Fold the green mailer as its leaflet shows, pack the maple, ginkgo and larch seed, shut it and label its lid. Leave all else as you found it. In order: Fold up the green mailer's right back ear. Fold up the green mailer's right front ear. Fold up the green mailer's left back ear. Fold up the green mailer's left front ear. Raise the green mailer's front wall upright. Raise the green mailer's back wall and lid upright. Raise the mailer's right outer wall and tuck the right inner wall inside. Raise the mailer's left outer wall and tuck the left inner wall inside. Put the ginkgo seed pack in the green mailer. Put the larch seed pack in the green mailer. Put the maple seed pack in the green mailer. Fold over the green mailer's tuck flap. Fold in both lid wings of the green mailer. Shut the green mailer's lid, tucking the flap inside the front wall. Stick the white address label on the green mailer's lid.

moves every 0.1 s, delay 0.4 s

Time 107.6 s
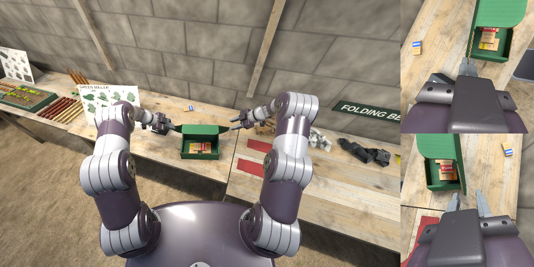C551 R542661388438575525502469595039e563572324 L458669390562574525501531405002e434582323 E500551

L504502501502505501500
L505502501
R498503500500502500500 L505503500501501500500
R497504496501509503500 L505503497500494497500
R496506492501518507500 L506504494500487495500
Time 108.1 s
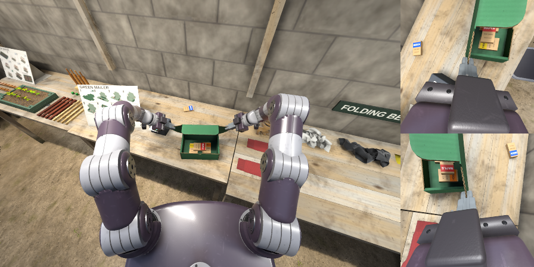C551 R536668389439575525498467594002e561575327 L458669391562574524498532405002e434582325 E500551

R495506489500524509500 L507505491500480492500
R493506486499527511500 L507505488499475490500
R491506486499527511500 L508505486498473489500
R489505486499526511500 L509504487498473489500
R488505487499526511500 L511503488498473489500
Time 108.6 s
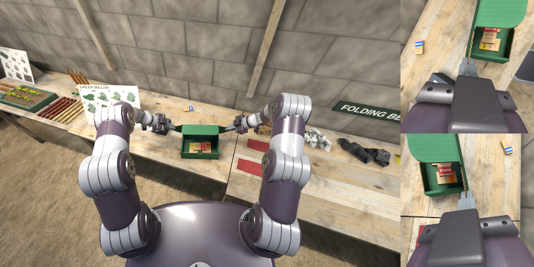C551 R536669387441571538518466592002e561572324 L458669390562571533510534407002e434580320 E500551

R487505488499526511500 L511503489499473490500
R486504490500526511500 L512503490499473490500
R486504492499526511500 L513503492499473489500
R485503495500526511500 L514502494499474489500
R485503496500526511500 L514501496499474490500
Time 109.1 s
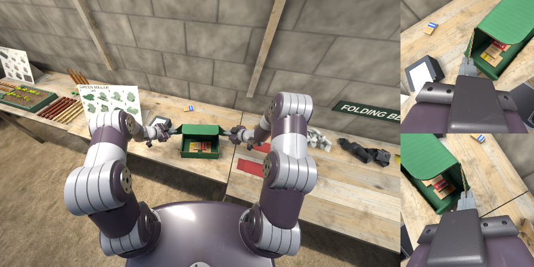C551 R534671381456561566568474569002e555570322 L461671384550561562561526425002e440578310 E500551

R485503498501525510500e477504502 L514501497500475490500e526506487
R486504498502522510500e462511503 L514502497502477490500
R487505498505521509500e461515503 L513503497504480491500
R489507497508517508500 L510505496507483492500
R493511495513509505500 L506509494512490494500
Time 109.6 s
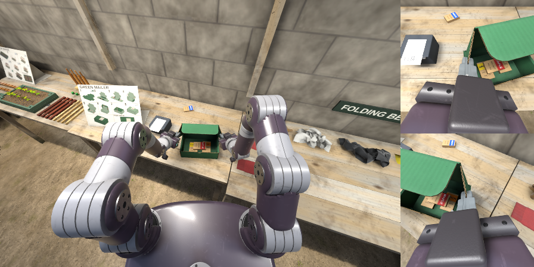C551 R528673378485555582596488526002e536573322 L466673381523555581593512466002e453580303 E500551

R496515493517504503500 L504513492517496497500
R498519492521501501500 L502517492521500499500
R499520492521500500500 L501519492521501500500
R499520492514499499500 L501519492514501500500e510539525
R499518494e497523503 L501517494e509522524
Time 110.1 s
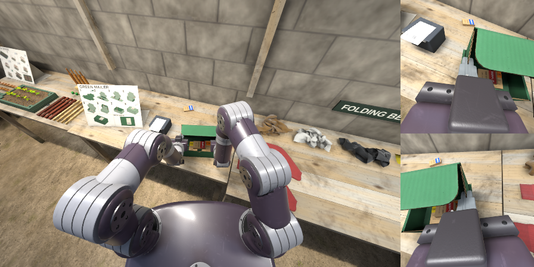C551 R524676377504540592600499495002e520587325 L470676379503540592600500497002e463590303 E500551

R499516496 L502513497
R500514496 L502510498
R500510497495499501500
R500507496494499501516 L502503500
R500505489
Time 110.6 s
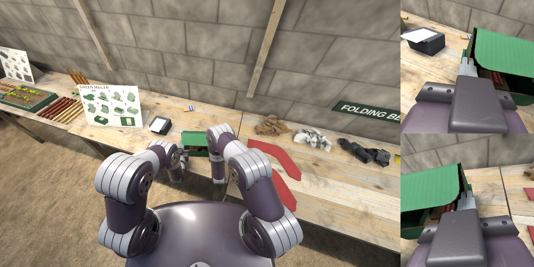C551 R523684374505513599600500494002e515609328 L470685376503514599600499497002e466609311 E500551

R500499479496499501508
R503493465 L501502499
R505491455498499499510
R503488462489497495500
R499486474479495490512
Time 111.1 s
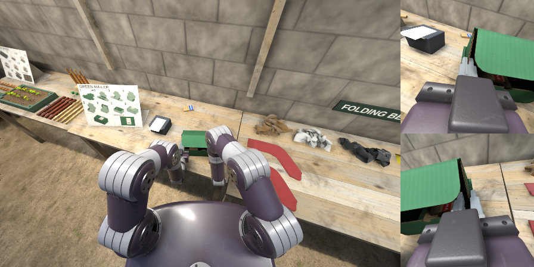C551 R523686371505517598600501495022e514609326 L470686376503515599600500497002e466609311 E500551

R496481481475492488500
R493477484475489487517
R489472492477484487500
R485468500480480487513
R485467507484477486500
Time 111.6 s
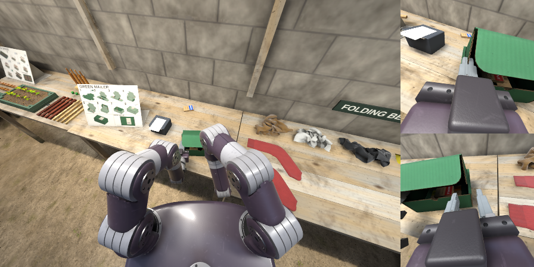C551 R524681354502537593600491502044e511592321 L470686376504515599600500497002e466609311 E500551

R485469509488476485512
R486472511490474484500
R486476512491474484508
R486485517490476484500
R486497521487480485500
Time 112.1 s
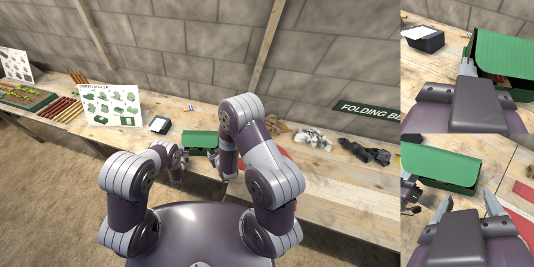C551 R517666352488568573589474539085e526556307 L470686376504515599600500497002e466609311 E500551

R487512525480486487500
R490522525475492488500
R493523522477490488500
R494520518482483488500
R495516514486477489500
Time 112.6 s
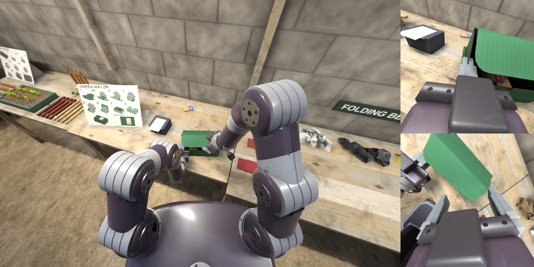C551 R509660361483585550556466576094e529550303 L470686376503515599600500497002e466609311 E500551

R496514511489474491500
R497511508492477494500
R498507506495484496500
R500504503498491498500
hold
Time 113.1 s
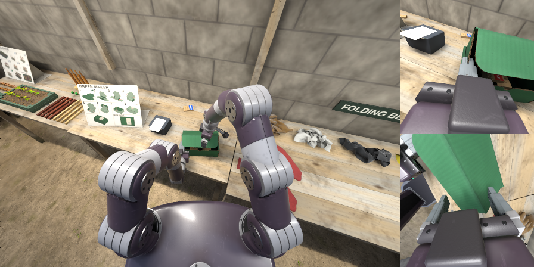C551 R506671371495599514525487596094e524564318 L470686376504515599600500496002e466609311 E500551

hold
hold
R500502497496499499500
R501505495493498497500
R501506494494498498500
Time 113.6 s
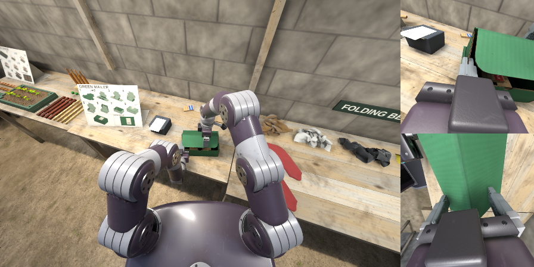C551 R505674374498600507503493600094e523569321 L470686376504515599600500496002e466609311 E500551

R500505495496499499500
hold
R500504496 L500501498497500500516
L500499490496498499500
L500496480495496499508
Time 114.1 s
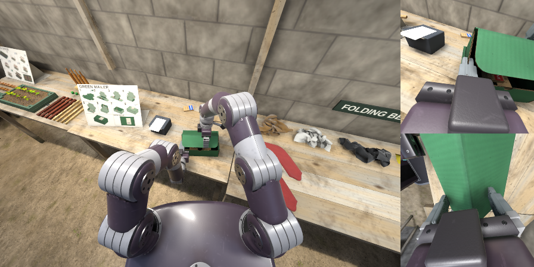C551 R505675372500600500501500600094e522571323 L470686376504515599600500496002e466609311 E500551

R501502497500500500500e500501501 L497492466e511486495
R501503497501500500500e500500501 L490491457e507489498
R500504502502500501500e500502503 L473488467e485491508
R500505506502500501474e499505504 L457486486500500502500e461489513
R500505508504500501500e501503502 L457489504495502510500
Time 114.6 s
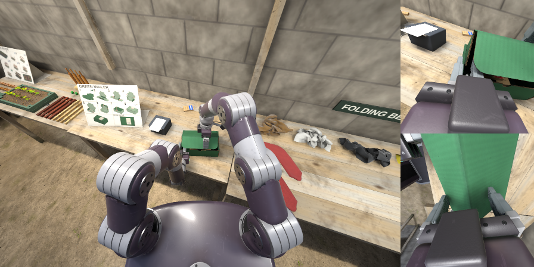C551 R505676372500600499501501600094e522572323 L470685370500519598600499500022e469605308 E500551

R500503507506500501466e502499499 L466492514490504519503
R500501505507500502500e502496497 L473493519489506523500
R501501502507500503460e501497498 L473492520489509524500
R501500501505500502460 L471492521490512523500
R501502499 L470492521492515523500
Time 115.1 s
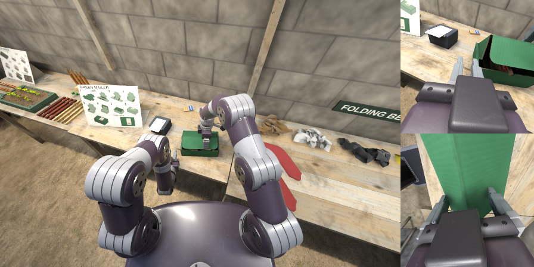C551 R506679374499600504501496600094e523573324 L455681361500525597600508498022e454596312 E500551

R500504497502500500497 L469493522496517522500
R500508495503500501500 L470493522500518521500
R500511493502500501500 L471493521504518520503
R501513492 L472493521507519519500
R501515490496500499500 L473494520510518519500
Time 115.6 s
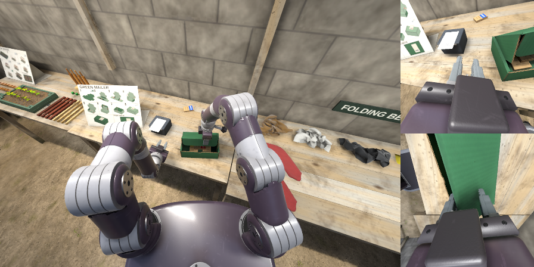C551 R505680376496599513501487599050e523571323 L440678372506542591585546473025e436585312 E500551

R501517488492500498510 L474494520512517518500
R501518485488500498500 L476494519514516517500
R501517486487500497514 L477494518516515517500
R501515488489500497500 L479494516519514516500
R501513492491500498504 L479493514520513515503
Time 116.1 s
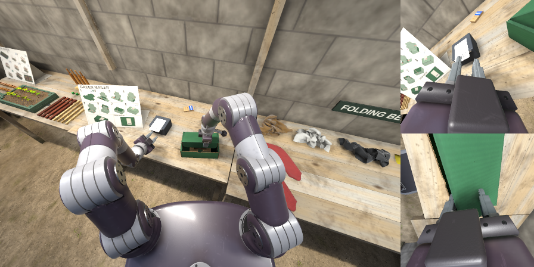C551 R505683374496598517502483599055e522573324 L425675384522536591551575458028e421590312 E500551

R501510494493500499500 L479494514521511515500
R501507497495500499500 L481494514521509514500
R501505498 L486495511519507512500
R502501498498500500497 L490496507514504508500
R504483498499503500500 L495497503508502504500
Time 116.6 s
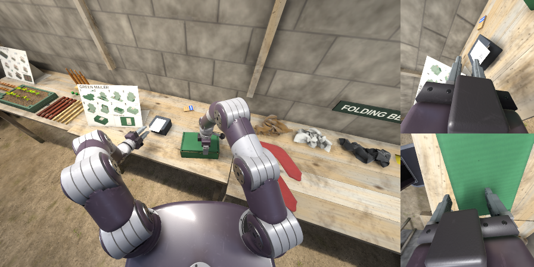C551 R506691368500600500501500600081e521580327 L413673393539516591517596476031e410605313 E500551

R509466499499508500489
R516467501500516500500
R523482503501524500489 L502498499500499500500
R527492505501528499500
R527495505500528499490
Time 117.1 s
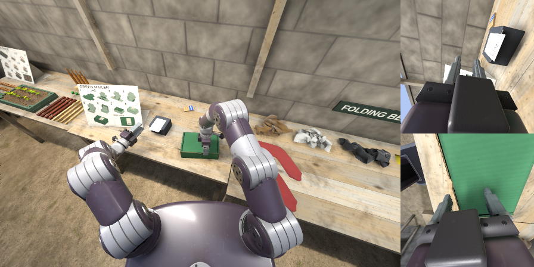C552 R507688368501600497504503600068e522576325 L407671398546500589500600500031e406616313 E500551

R527497504500528500500
R527497504501528500490
R527497504501528499500
R528496504501528499490
R527497504501528500500
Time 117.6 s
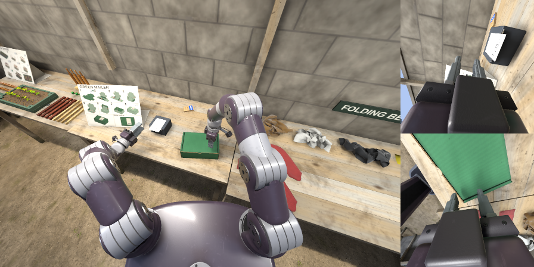C551 R518681370501600497547502588046e530572325 L407671398546500589500600500031e406616314 E500551

R527497504500528500489
R527497504500528500500
R527497505501528500492
R527497505501528499500
R526496504501527499495
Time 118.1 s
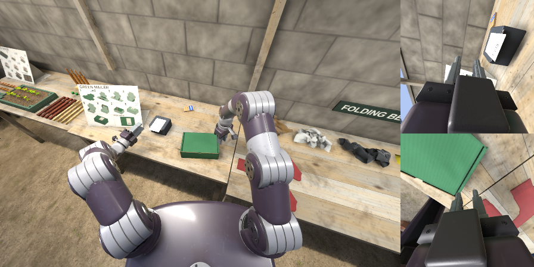C551 R532679373500600499584501554016e538571325 L407671398546500589500600500031e406616314 E500551

R522497503501522500500
R516498502500516500500
R509499500500508500500
hold
hold
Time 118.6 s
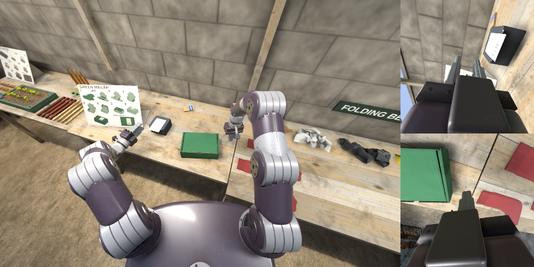C551 R546678376500600500600500503000e546571326 L407671398546500589500600500031e406616314 E500551

R500499499
hold
hold
hold
L502498499
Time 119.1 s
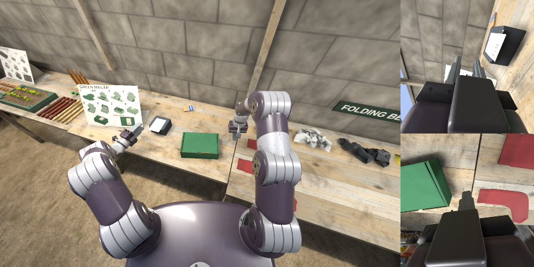C551 R548678376500600500600500496000e547571326 L407671398546500589500600500031e406616314 E500551

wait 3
R490498502501489500500 L508520501500502500500
R478498505501477499500 L516541504500504500500
R472498507501472499500 L520549509500504500500
R472497508501471499500 L520543513500503500500
R473497507501472500500 L519526516500502501500
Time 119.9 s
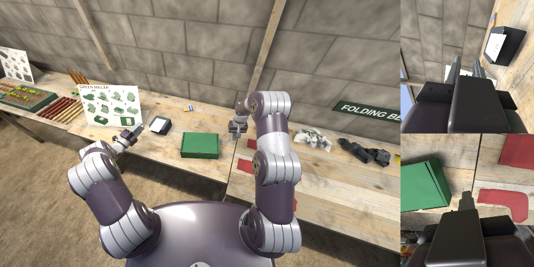C551 R548678376500600500600500498000e546571326 L407672398546500589500600500031e406619314 E500551

R472497506501471500500 L518511518
R472497506501472500500 L514501517
R472497507501472499500 L510499513500500500469
R472497507502472499500 L505499507
R471497507502471499500 L502498502
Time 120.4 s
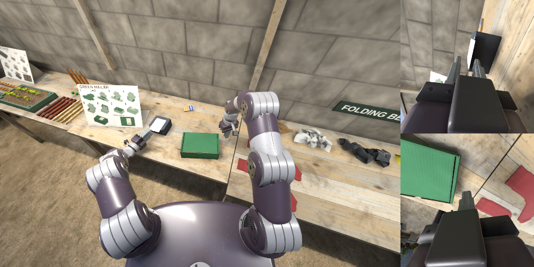C552 R534677380501600502589498546000e538573326 L417691404552500586500600500031e412639318 E500551

R472496507501472499500 L501493499
R472497507501472499500 L501488498
R472498506501472499500 L501484498
R472497507502473499500 L500480498
R478497505501478500500 L498473497
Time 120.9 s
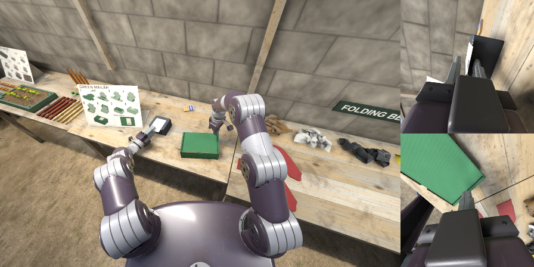C552 R518675385501600505554495584000e529576327 L420692409552500586500600500031e414640319 E500551

R484497503501484500500 L496476491
R492498501501491500500 L492478484
R498499500 L492481478499500500500
L511482478492498501500
L534483481484495503500
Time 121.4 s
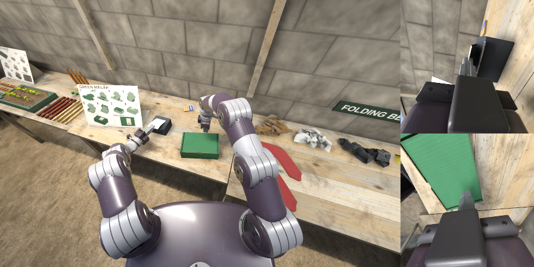C552 R505675388501600506511494599000e522581328 L419683408552501586500600500000e413628320 E500551

L548483483481494504500
L550484482482494504500
L549485482484494505500
L549485482486495505500
L550486483489495505500
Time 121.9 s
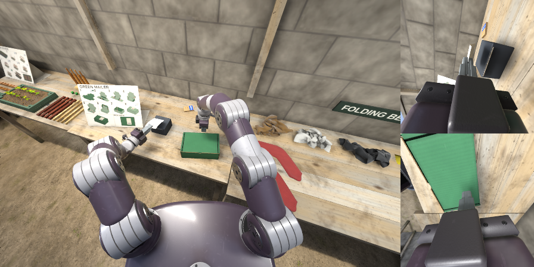C552 R503675389501600507506493600000e522581328 L425674399546515587498599485000e419603316 E500551

L552488482492495505500
L552494481495495505500
L552499481498495504500
L551505482502496503500
L550510482505497502500
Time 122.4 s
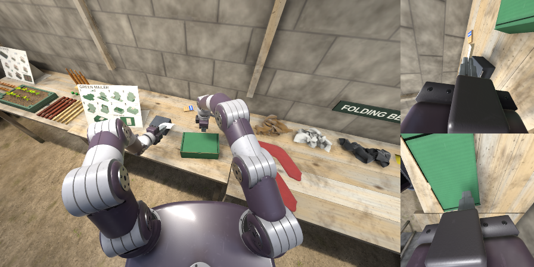C551 R503674389501600507506493600000e522581328 L450667390534539585492592461000e440580309 E500551

L548512482508498500500
L549513482511498499500
L549513482513499496500
L548512482514500494500
L539509485513501494500
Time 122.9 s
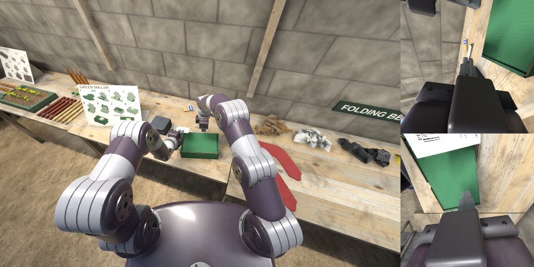C551 R503674389500600507506493600000e522581328 L475669381525540588490592462000e459582305 E500551

L528507488510501495500
L514503493506501497500
hold
hold
L500499499
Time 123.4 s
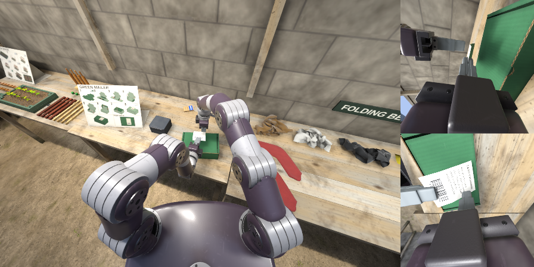C551 R503674389500600507506493600000e521581328 L498675373526517595497598483000e476599303 E500551

R500500499 L501501499
R498507499 L501507496
R496516499500499500500 L502514494500501499500
R497523498 L501519495
R499524499 L500518498
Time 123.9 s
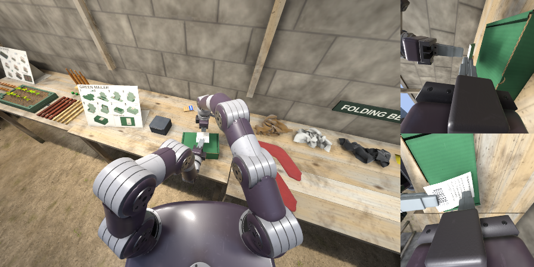C551 R503674389500600507506493600000e521581328 L500676372527514595499599486000e478600303 E500551

R500526499 L500515499
R500524499 L500510499
R500521499 L500505498
R500516498
R500509499
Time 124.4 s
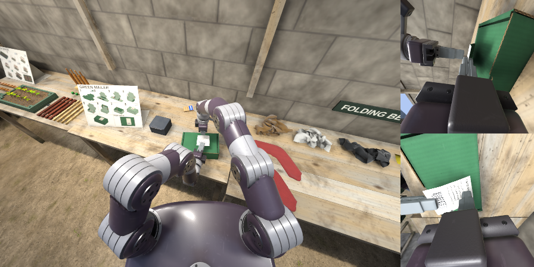C551 R502685389500600507505493600000e520589331 L501683370527513595500599486000e479608305 E500551

L500498499500500500514
L499498498
L499497496
L497497489
L492495481
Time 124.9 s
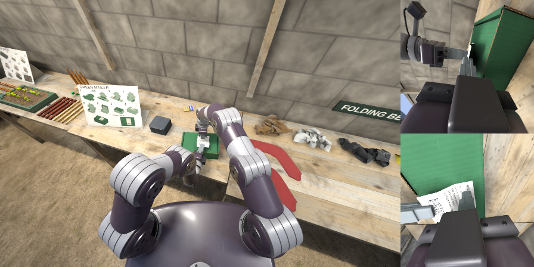C551 R502692389500600507505493600000e519593332 L501686371527514595499599486000e479610305 E500551

Re500504501 L481492477499500501500e497488502
R500502499e500503500 L470489477498501501509e488482506
R500494497 L462488482496501502500
R500487493 L458487488494501502508
R499487482 L456486491495501501500
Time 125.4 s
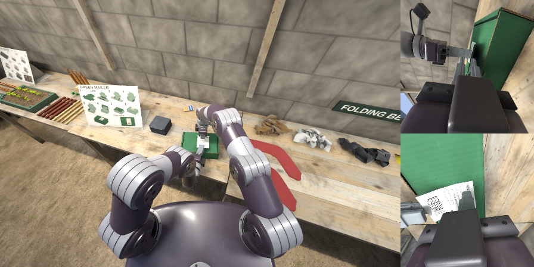C551 R502692389500600507505493600000e519594333 L498684365527514595499599486014e478607304 E500551

R498494472499500500500e499485494 L455485491498501500507e454485515
R498507477496500500500 L455486491502500499500
R500516489493500500500 L457488493505499498503
R501513497 L464490496507498498500
R501504499 L474492496506498499500e470508504
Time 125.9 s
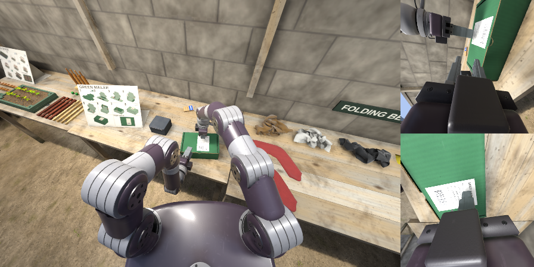C551 R502689384500600507505493600000e519586328 L478678357529523593496597477037e460595308 E500551

R501494497499500500500 L486495497504498500500
R501486493 L495498499502499500500
R500486482
R499494472
R499508477
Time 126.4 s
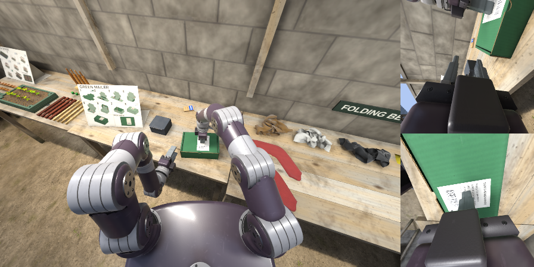C551 R501693380500600500505500600000e519590330 L460673354528515595499599485040e443597311 E500551

R500517489 L501499499
R500515497
R501503500
R501492499
R502478499500500500510
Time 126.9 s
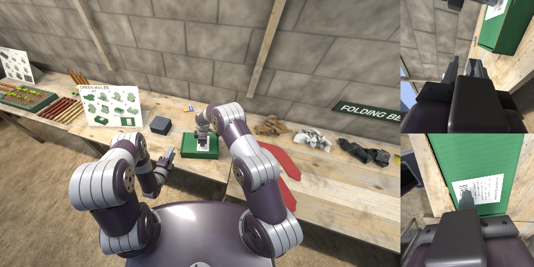C551 R501692372500600500505500600000e518585327 L460673354527513595500599486040e442598311 E500551

R507465498500500500507
R516460494500500500508
R529468491500499500500
R541479489500499500513
R547486488
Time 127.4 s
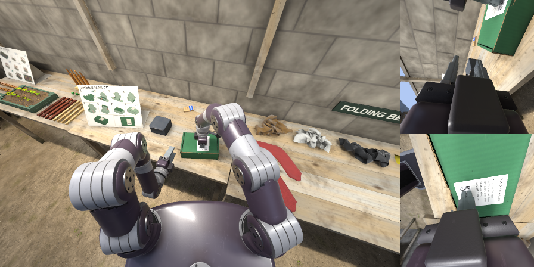C552 R501688371500600500505500600010e520579324 L460673354527514595500599486040e443598310 E500551

R548487488500500500513
R547487487
R546487488499500499507
R539489490499501499500
R529492492
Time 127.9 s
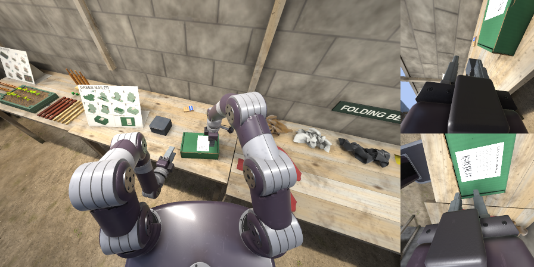C551 R519675366500600500504500600042e532566319 L460673354527514595500599486040e442598311 E500551

R515495495
hold
hold
hold
hold
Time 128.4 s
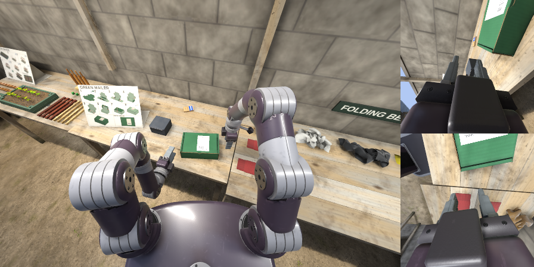C551 R538670362500600500505500600050e541561315 L460673354527514595499599486040e442598311 E500551

hold
hold
L500500499
hold
hold
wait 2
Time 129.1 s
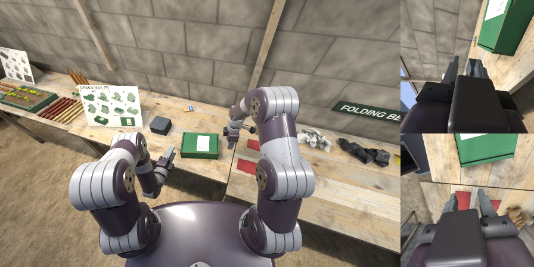C551 R538670362500600500505500600050e541561315 L460673354527514595499599486040e442598311 E500551

hold
hold
hold
hold
hold
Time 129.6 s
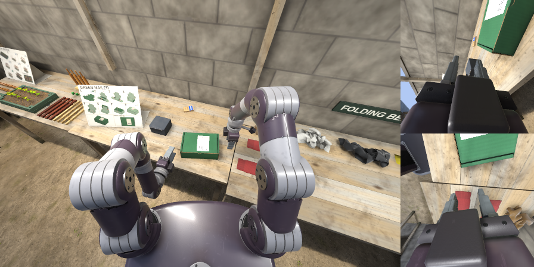C551 R538670362500600500505500600050e541561315 L460674354527514595499599486040e442598311 E500551

hold
hold
hold
hold
hold
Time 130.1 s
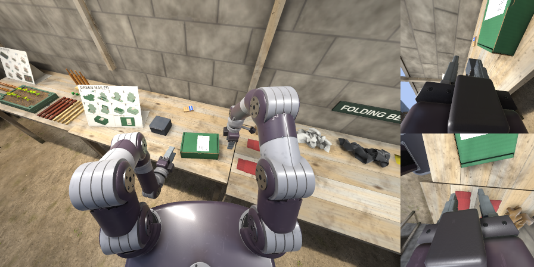C551 R538670362500600500505500600050e541561315 L460674354527514595499599486040e442598311 E500551

done
